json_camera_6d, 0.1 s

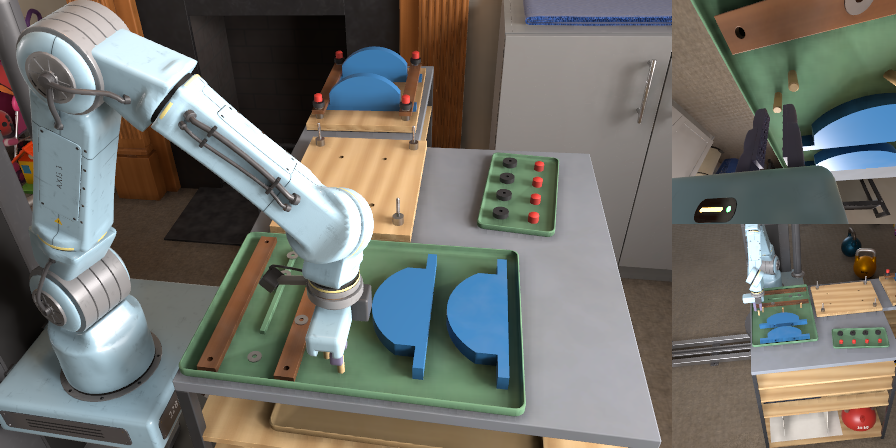R 5 157 823, 6 81 58, 20 -58 79, 17. Base. Camera 654, -6 -81 -58
{"arm": {"position": [0.005, 0.157, 0.823], "rotation": [-0.979, -0.064, 0.195, 0.195, -0.577, 0.793], "gripper": 0.017}, "base": [0.000, 0.000, 0.000]}

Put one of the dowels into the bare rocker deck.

{"arm": {"position": [0.006, 0.168, 0.828], "rotation": [-0.979, -0.064, 0.196, 0.196, -0.577, 0.793], "gripper": 0.017}, "base": [0.000, 0.000, 0.000]}
